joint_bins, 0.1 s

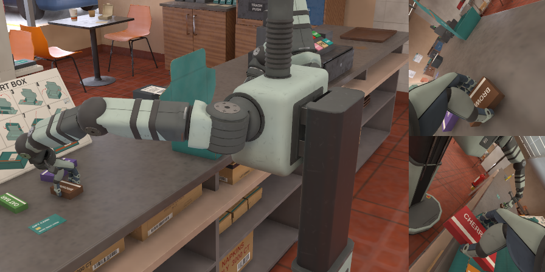R joints 158 20 -44 125 -42 -46 -109, 314 -313 1078, -1 1 -100, 5 100 0, 50, tips 14 9 105, 18 72 106, 4 72 105, -10 71 102. L joints 99 30 32 48 3 -64 -110, 595 273 956, 1 0 -100, -5 100 0, 50, tips 13 -8 105, 17 -71 105, 3 -70 105, -10 -70 102. Torso joints 816. Base. Camera -475 1049 1654, 54 -75 -39, -81 -58 -2

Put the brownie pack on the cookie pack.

128 128 128 128 128 128 128 110 127 128 127 128 128 128 128 128 128 128 128 128 128 128 128 128 128 128 128 111 128 128 128 128 128 128 128 128 128 128 128 128 128 128 128 128
